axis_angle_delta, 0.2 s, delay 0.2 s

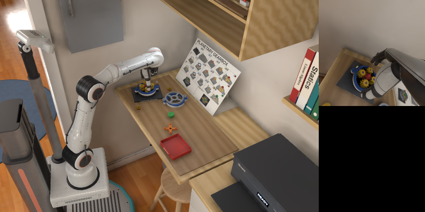R 494 442 99, 0 0 -100, 1 100 0, 116, tips 21 -2 176, 33 135 178, 9 137 178, -14 57 94, -30 56 84. Base. Camera 215 -1037 1245, 18 73 -67, 97 -23 1

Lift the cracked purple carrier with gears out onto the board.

position: 0.1 -0.1 -1.8; rotation: 0.59 -0.76 -0.27 0.1; gripper: 10.3; thumb: 0.0 1.1 0.1; index: 0.0 -0.6 0.1; middle: 0.0 -0.6 0.0; ring: 0.0 0.0 -0.2; little: 0.1 0.0 -0.1
base: 0.0 0.0 0.0
